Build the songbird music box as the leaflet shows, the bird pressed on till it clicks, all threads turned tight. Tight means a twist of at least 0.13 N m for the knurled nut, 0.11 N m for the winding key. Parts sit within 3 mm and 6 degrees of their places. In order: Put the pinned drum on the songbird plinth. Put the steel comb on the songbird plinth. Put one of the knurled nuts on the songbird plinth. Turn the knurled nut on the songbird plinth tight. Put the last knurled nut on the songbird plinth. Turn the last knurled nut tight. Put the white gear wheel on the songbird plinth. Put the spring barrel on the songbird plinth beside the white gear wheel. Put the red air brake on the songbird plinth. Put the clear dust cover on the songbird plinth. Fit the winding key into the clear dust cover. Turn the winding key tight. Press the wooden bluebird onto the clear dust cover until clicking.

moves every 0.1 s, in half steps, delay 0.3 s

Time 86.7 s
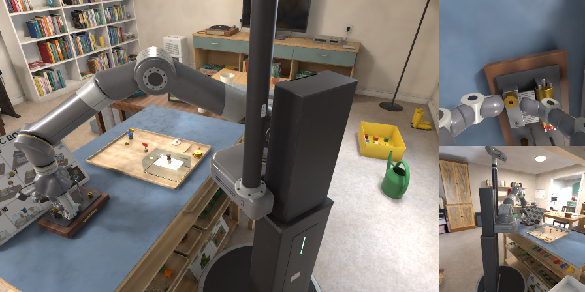C533 R374677419500600500413500550019t500478658i530622660m500520660r470624658e461562433

R500498500500400500500
R502500500502402500500
R502500500502402500500
R502500500500400498500
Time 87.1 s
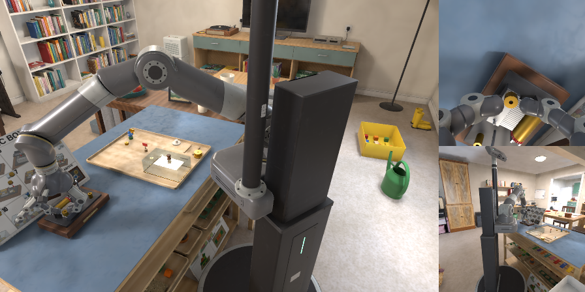C533 R374677419499600500403499475019t500478658i530625657m500520660r470625657e460562439

R500500500500400498500
R500500500500402500500
R500498500500402500500
R502500500500402500500
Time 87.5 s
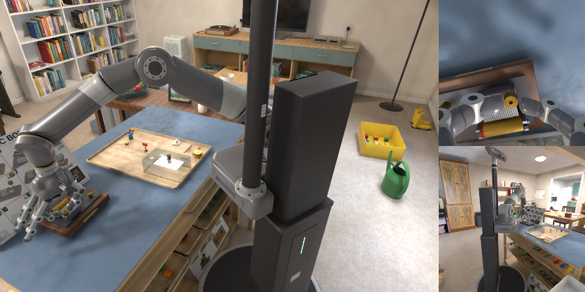C533 R374677419500600500447500415019t500478658i530625657m500520660r470625657e459563445

R502500500500402500500
R502500500500400500500
R500500500500400500500
R500500502500402500500
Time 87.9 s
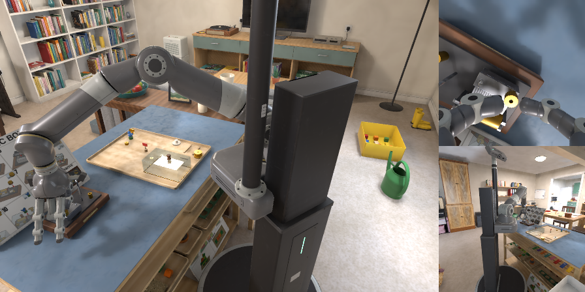C533 R374677419500600500521500402019t500478658i530625657m500520660r470625657e458564450

R500500502500418500500
R500500500500456500500
R500500500
hold
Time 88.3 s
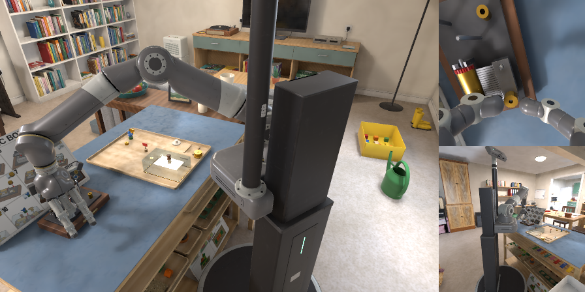C533 R374677419500600500583500444019t500478658i530625657m500520660r470625657e457566455

Rt500505500m500495500
hold
Rt500505500
Rt500504500m500495500
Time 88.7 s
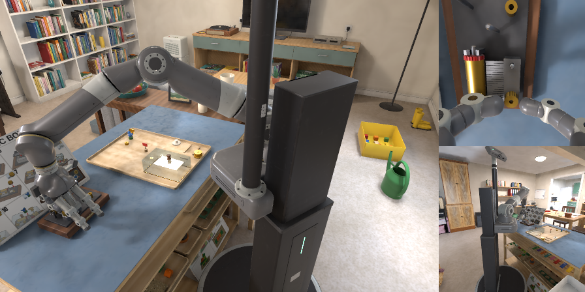C533 R374677419500600500592500462019t500478658i530625657m500520660r470625657e456567456

Rt500500499i500499501m500497499
R502500500t500505496i500495505m500489494r500495505
Ri500493506m500490494r500493506
Rt500506497i500493506m500491496r500493506
R500500500500516500500i500494504m500491496r500494505
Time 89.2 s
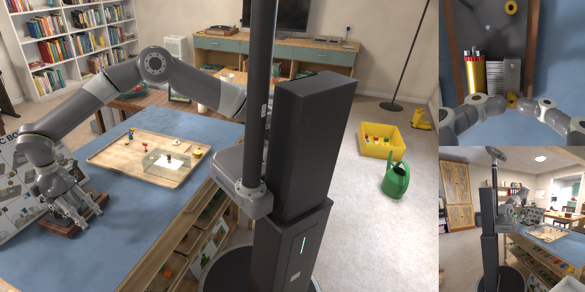C533 R374677419500600500592500461011t500482659i530625657m500516661r470625657e457567456

R500500500500556500500t500507497i500494504m500490495r500494504
R500500500500588500500t500507496i500494504m500489494
R500500500500600500500t500508496i500493505m500488494r500496503
R500500500500602500500i500494504m500487493r500494504
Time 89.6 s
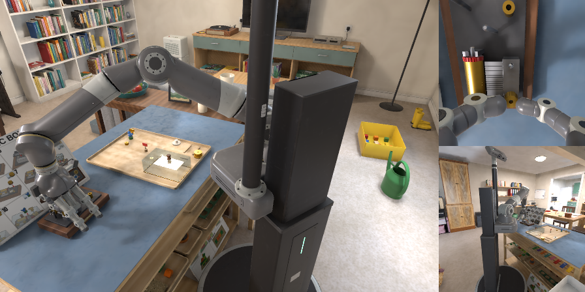C533 R374677419500600500590500457011t500481658i530617663m500515660r470618663e457567456

R500500500500602500500t500509495i500494504m500486493r500494504
R500500500500602500500
R500500500500604500500t500510495i500496502m500485492r500496502
R500500500500606500500t500510494i500497502m500484491r500496502e506492469
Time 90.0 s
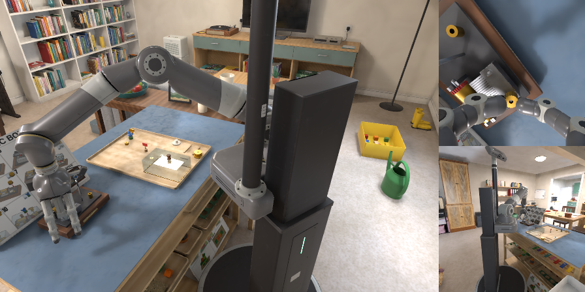C533 R374677419500600500539500408010t500481658i530610668m500515660r470612667e457565452

R500500500500608500500t500511494i500497502r500496502
R500500500500608502500i500497502m500483490r500497502
R500500500500606502500i500496502m500482490r500497502
R500500500500606500500t500512493m500481489r500497502
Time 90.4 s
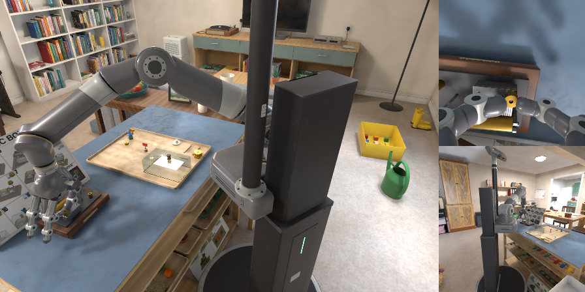C533 R374677419500600500461500408010t500482658i530605671m500515660r470606671e458563446

R500500500500606500500i500497501r500496502
R500500500500608500500t500513492i500497501m500480488
R500500502500608502500i500497501m500479487r500496502
R500500502500600502500
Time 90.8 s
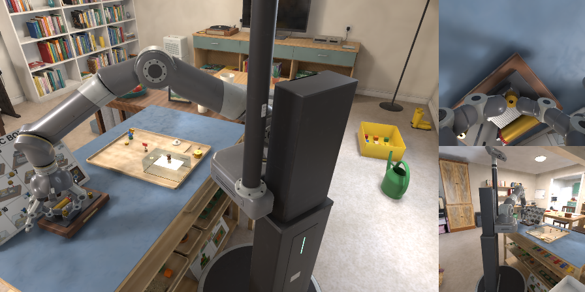C533 R374677419500600500406500466010t500482658i530601673m500515660r470602673e460562440

R500502502500562500500t500514491i500497502m500478486r500496502
R500502500500520500500
hold
R500500500500500500500
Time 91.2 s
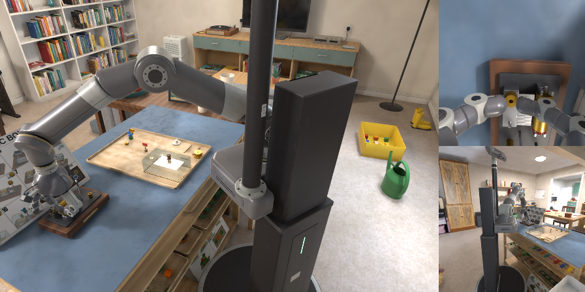C533 R374677419500600500410500544010t500481658i530598674m500515660r470598675e461562434

hold
hold
R502502502500532500500
R502502502500558500500
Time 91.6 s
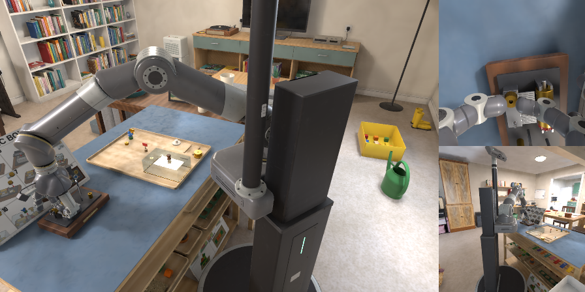C533 R374677419500600500415500553010t500481658i530596676m500515660r470596676e461562433

R500500500500542500500
hold
hold
R500500500500534502500
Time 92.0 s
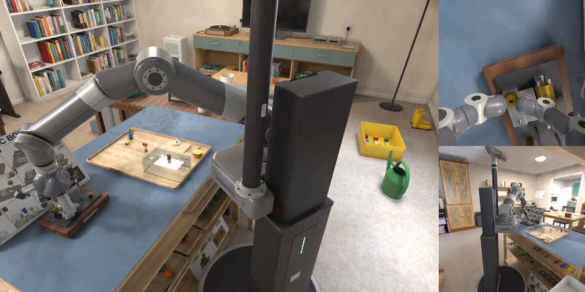C533 R374677420500600500428500570010t500482658i530596676m500515660r470596676e461562431

R502500500500560500500
R502500500500544500500
R500502500
hold
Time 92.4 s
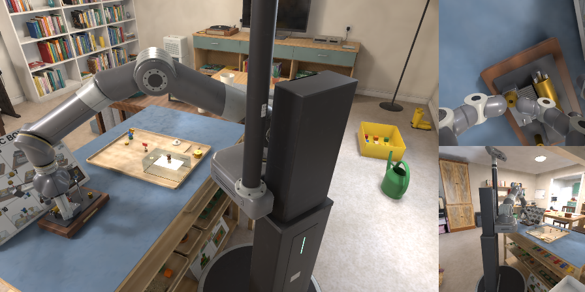C533 R374677420500600500440500580010t500481658i530596676m500515660r470596676e462562430

R500502500500502500500
hold
Rt500511494i500499500m500483491r500499500
R500502500500500500500t500504498m500494497
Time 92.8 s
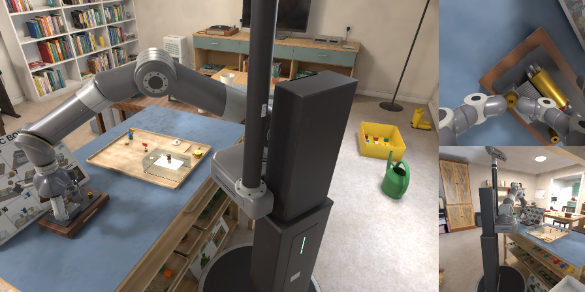C533 R374677420500600500457500590011t500481659i530596676m500515660r470596676e462562429

Rt500499500i500501500m500501500r500501500
R500502500500498500500t500498500i500501500m500502500r500501500
Rt500496500m500504500
Rt500495500m500505500
Rt500495500i500514492m500505500r500514492
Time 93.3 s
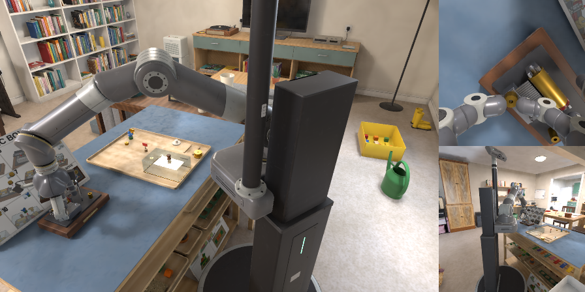C533 R374677420500600500456500590011t500481658i530596676m500516660r470596676e462562429

Rt500497500i500517490r500517490
Ri500517490r500517490
R500494502i500516489r500516489
R501466506500498500500t500500499i500513490r500513490
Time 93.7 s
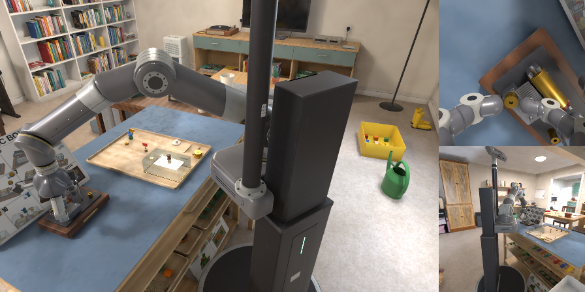C533 R374677419500600500456500590021t500476658i530602673m500521660r470602673e462563429

R502438518501496504500
R508436555500494512500t500501500
R515454595499494522500t500500501i500503498r500503498
R516474615498492533500t500500501
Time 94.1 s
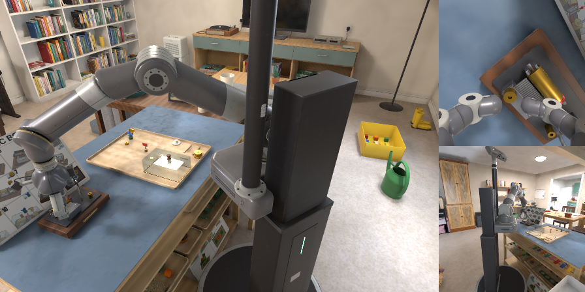C533 R374672420499600500455500589023t500476658i530621660m500522660r470621660e463561429

R518488613501490538500t500499500
R518496613505490538500
R516502617511492535500
R515504621513492524500
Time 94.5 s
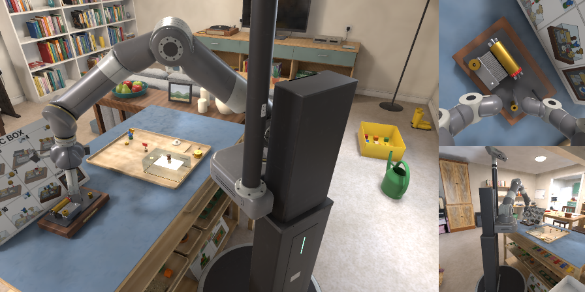C533 R376664441480598499451491586023t500476658i530625657m500522660r470625657e473546439

R513506621514490512500
R511506622514490502500t500501500
R511506622514490498500
R513506619514490498500
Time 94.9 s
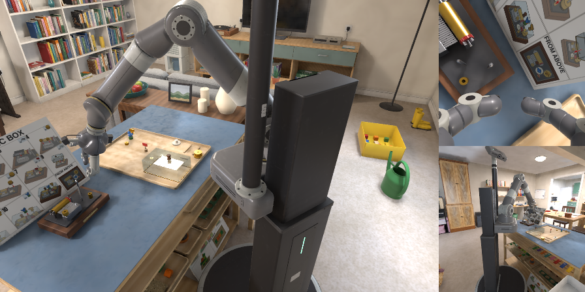C533 R379664467459591504448473581023t500475658i530623658m500522660r470624658e481536451

R513506621514492498500
R511506622513490494500
R511506620513490490500
R511508622505490481500
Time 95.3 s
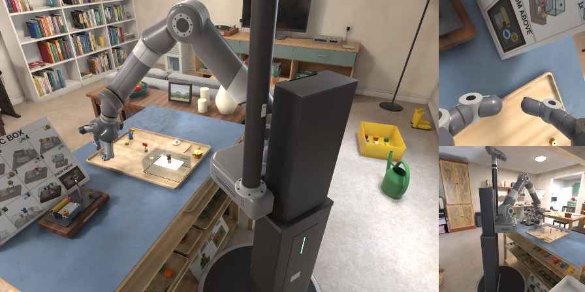C533 R381665494459591510442465573022t500476658i530623658m500522660r470624658e482537464

R509508622498492470500e466554557
R505510610493492467500
R502512589492492469500
R505512580490494471500
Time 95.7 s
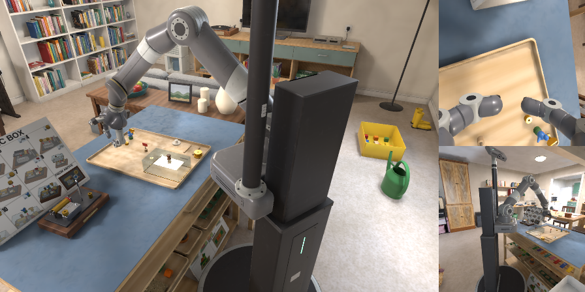C533 R384667521468594513432468566022t500476658i530623658m500522660r470623658e480542477

R507520576490496475500
R504530572491496481500
R503536562492496487500
R504542542495496493500
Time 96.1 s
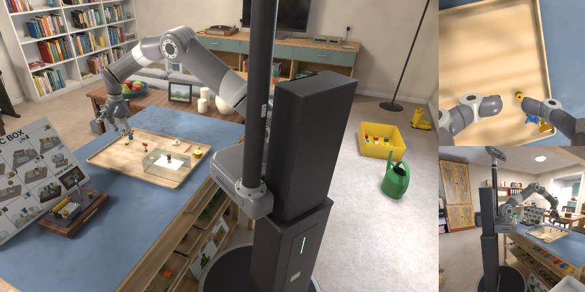C533 R385670541491599505424490564022t500476658i530623658m500522660r470623658e470559489

R503540522
R501522506
R500506500
hold
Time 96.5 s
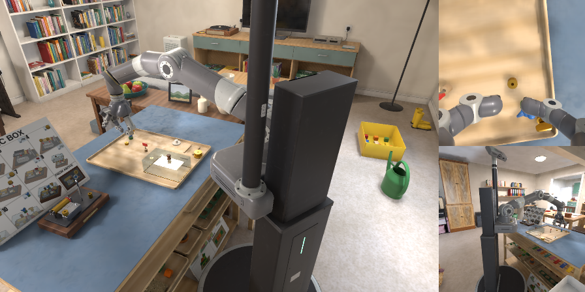C533 R387678552500600499421501561022t500476658i530623658m500522660r470623658e465578499

hold
R498520498
R496540499
R498546498500500498500
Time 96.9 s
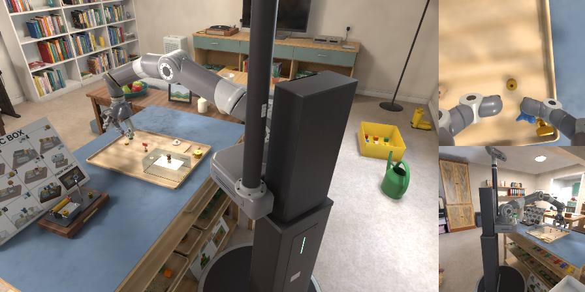C533 R386680552500600500421500561022t500476658i530623658m500522660r470623658e464580500

R500536498
R500524500
R500516500
R500512500
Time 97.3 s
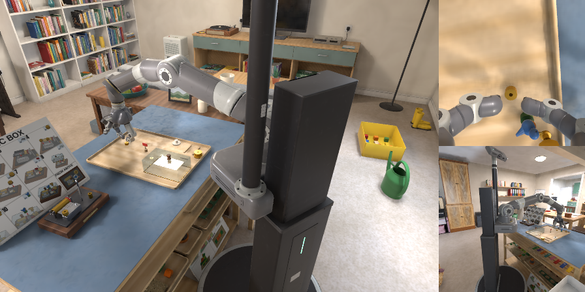C533 R386688552501600500421501561022t500476658i530623658m500522660r470623658e463585500

R500508500
hold
hold
Rt500504500m500495500
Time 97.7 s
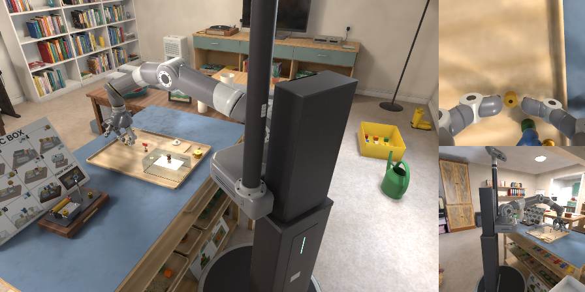C533 R386691552501600500421501561022t500476658i530623658m500522660r470623658e462587501

Rt500505500
Rm500495500
Rt500504500m500494500
Rt500503500m500494500
Rt500503500m500494500
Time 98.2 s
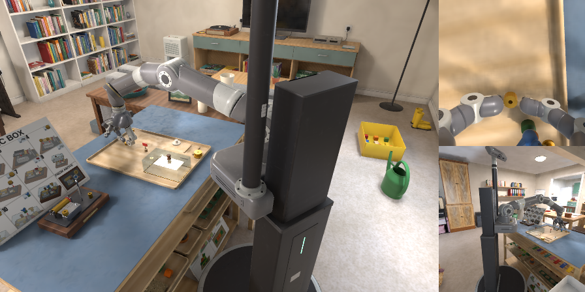C533 R386691552500600500421500561017t500478658i530623658m500519661r470623658e462587501

Rt500500499i500501499m500497498r500501499
Rt500502497i500498502m500495496r500498502
Ri500496504r500496504
R502496500t500505497i500495504m500494497r500495505
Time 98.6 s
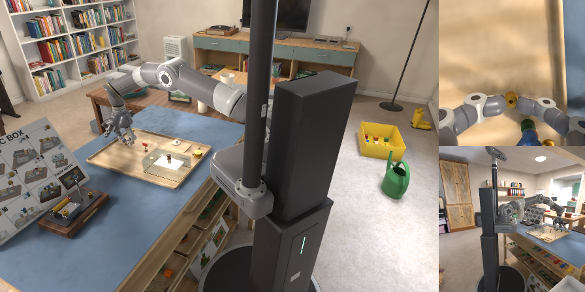C533 R386691552500600500421500561011t500481659i530623658m500515662r470623658e462587501

R502488500i500494505m500493497r500494505
R500480500t500506498i500493505r500494505
R500476500i500492506m500492496r500493505
R498468500t500506497i500493505m500491496r500494504
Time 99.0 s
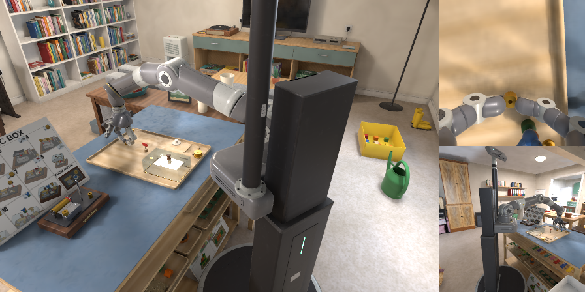C533 R386691552501600500421501561011t500480658i530619662m500514660r470620661e462587501

R500464500i500492505r500495504
R500466500r500494504
R500470500i500494503r500493504
R500480500i500494503r500496503
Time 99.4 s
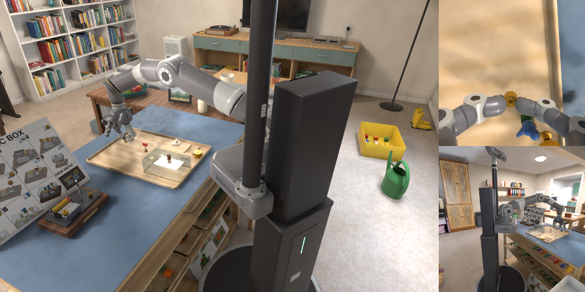C533 R386686552500600500421500561011t500481658i530611668m500514660r470612668e463584500

Ri500494503r500497502
Ri500493503r500497502
Ri500494503r500502499
R499498496502498500500i500495502
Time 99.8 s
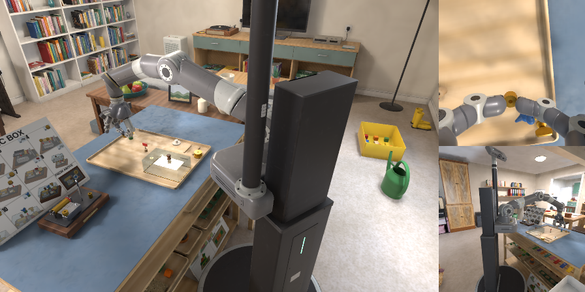C533 R386680552500600500421500561010t500481658i530604672m500514661r470605672e464581499

R498486470503490504500
R497472438505480509500
R497468424510474517500
R499476423513474520500
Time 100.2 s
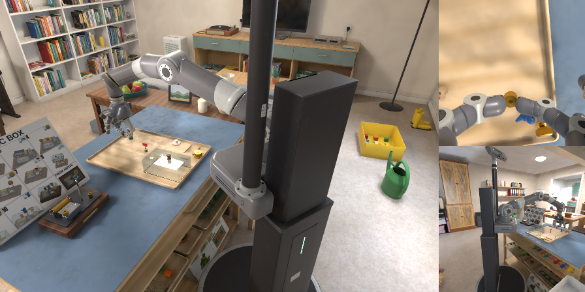C533 R386680552500600500421500561010t500481658i530597675m500514661r470604673e464581499

R500482427515474522500
R499480419517470524500
R499478405520462528500
R498478395522456527500
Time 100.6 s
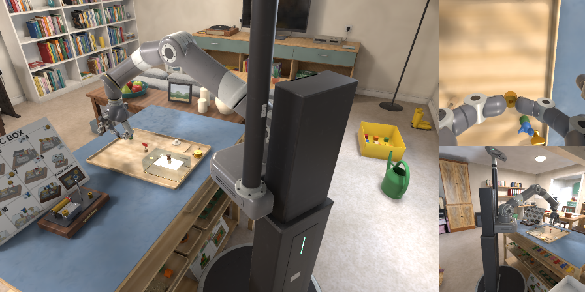C533 R385674537489599506412487546010t500481658i530595676m500514661r470606671e470561490

R497476389521450517500
R494476384517446508500
R492476382516444500500
R494476382516444496500
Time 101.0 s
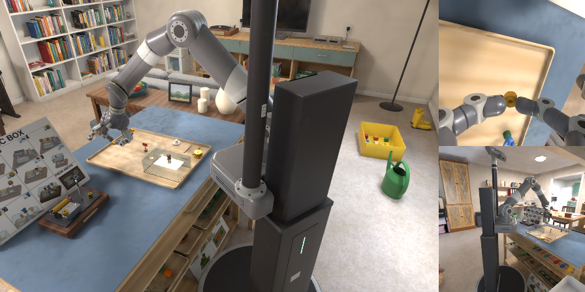C533 R384670517466593515408464516010t500481658i530595676m500514661r470606671e480544480

R493476380515444494500
R492476382515444494500
R492476382515444492500
R491478380512444488500
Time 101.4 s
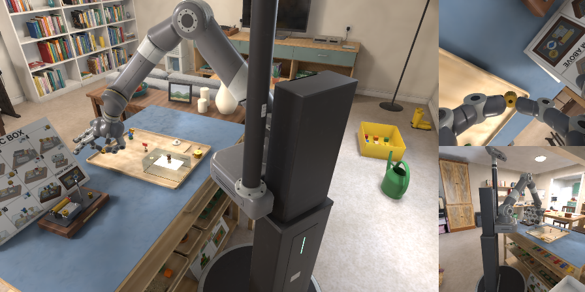C533 R383664491458590510412462472010t500481658i530595676m500514661r470606671e485537471

R490482382509446477500
R486490383507448465500
R484502387506452459500e434552463
R487518393506458459500e424566448
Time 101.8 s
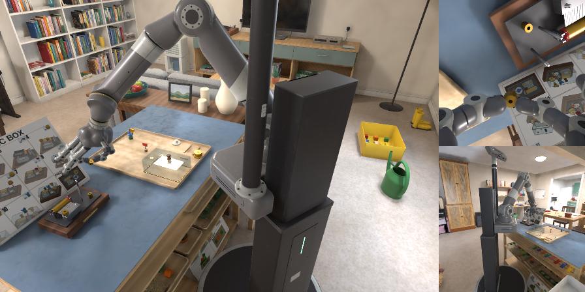C533 R381659464461592504430473433010t500481658i530595676m500514661r470606671e486535466

R491540406504464467500e425572456
R493558432503470475500
R495560466502480486500
R498548486499490496500
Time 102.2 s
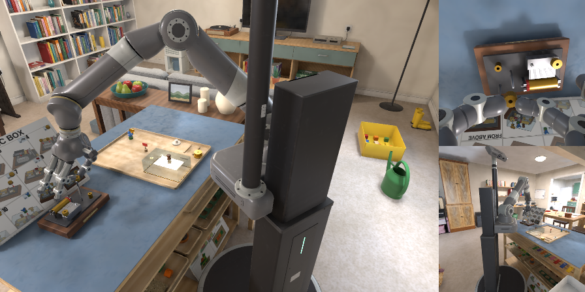C533 R379660439488599499455494411010t500481658i530595676m500514661r470606671e473545459

R502526498
hold
hold
hold
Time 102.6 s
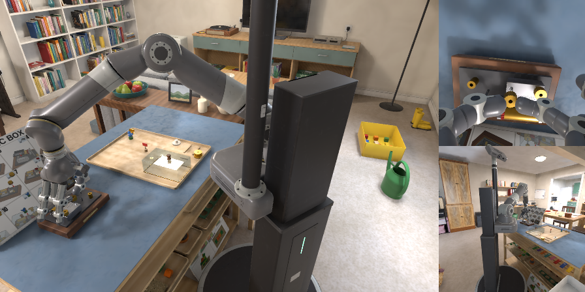C533 R378672430500600500470500405010t500481658i530595676m500514661r470606671e462557454

R500502500500498500500
R498506500
R498508500
R500508500
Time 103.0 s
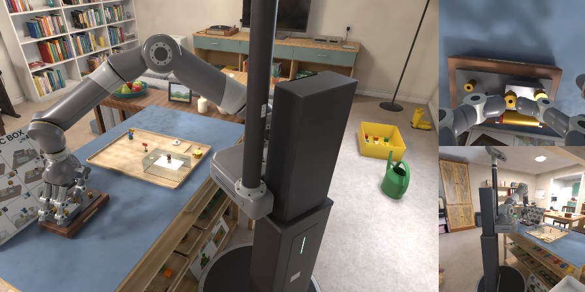C533 R378673430500600500470500404010t500481658i530595676m500514661r470606671e462557454

R502508500
R500508500
R500506500
hold
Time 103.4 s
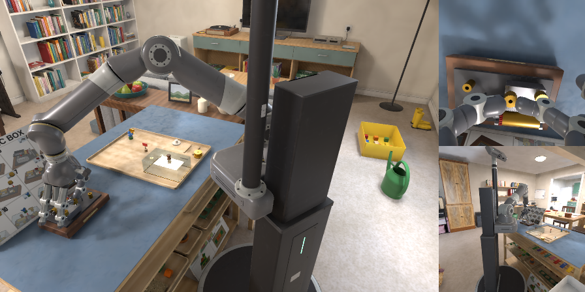C533 R378674430500600500471500404010t500481658i530595676m500514661r470606671e462558454

hold
hold
R500502500t500508496i500501500m500488494
R500504500t500510495m500487493
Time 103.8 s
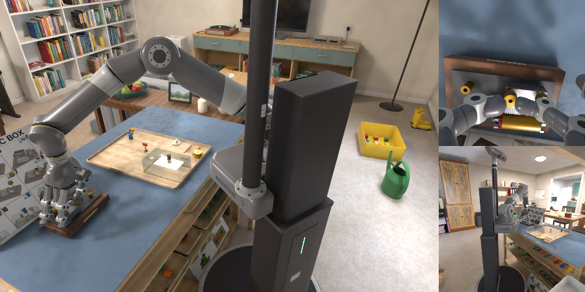C533 R378676430500600500471500404010t500481658i530595676m500514661r470606671e461559454

R500504500i500500501
R500504500502510500500i500499500m500486493
R500502500500546500500
R500504500500586500500i500499500
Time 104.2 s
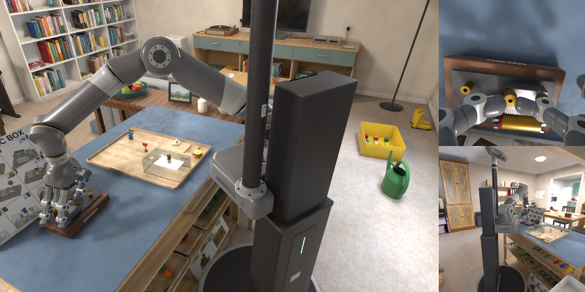C533 R378676430500600500471500404010t500481658i530596676m500514660r470606671e461559454

R500504500500604500500
R500504500500606500500
R500504500500606500500
R500504500500606500500
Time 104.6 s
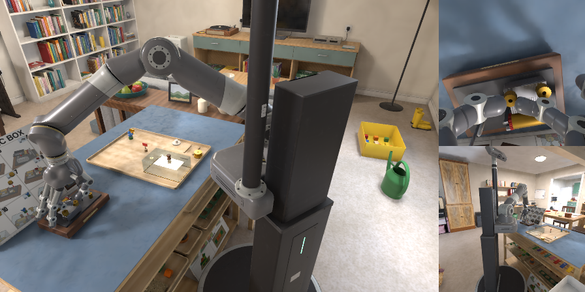C533 R378676430500600500433500426010t500481659i530595676m500514661r470606671e461558451

R502504500500608500500
R502504500500608500500
R502502500500606500500
R502502498500598500500t500507496m500489495r500501499
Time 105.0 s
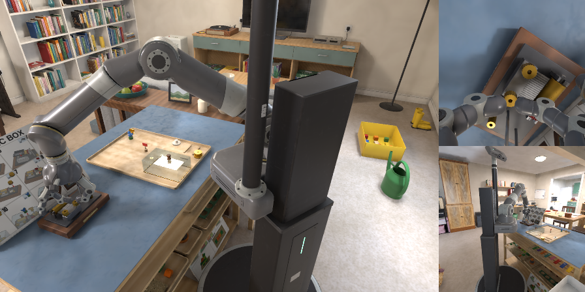C533 R378676430500600500400500497010t500481659i530595676m500514661r470606671e462558445

R500504498500562500500t500502498m500496498
R500504498500524500500t500499500m500501500r500501500
R500506498t500498500m500502500r500502499
R500508498500490500500t500496500m500504500
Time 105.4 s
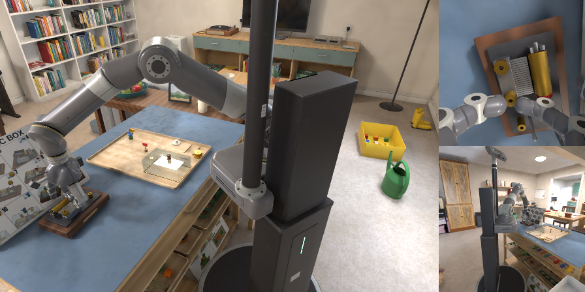C533 R378676430500600500425500566010t500481659i530595676m500514661r470605672e463557439

R502506500500452500500t500495500m500505500
R502504500500414500500t500495500m500505500
R500500500500398500500t500498500
R500498500500394500500
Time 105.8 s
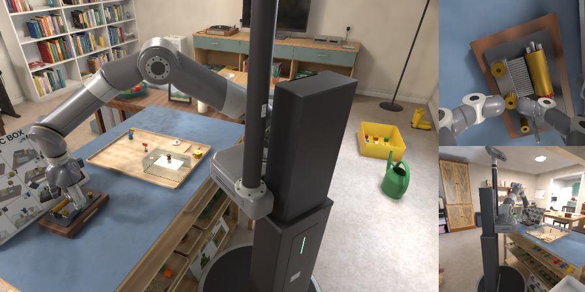C533 R378677430500600500423500563014t500479658i530595676m500516660r470606671e463558438

R500498500500394500500t500501500i500514493r500508494
R500500500500396500500t500502500i500520489
R500500500500396500500i500520488r500514489
R500500500500394500500i500515489r500511491
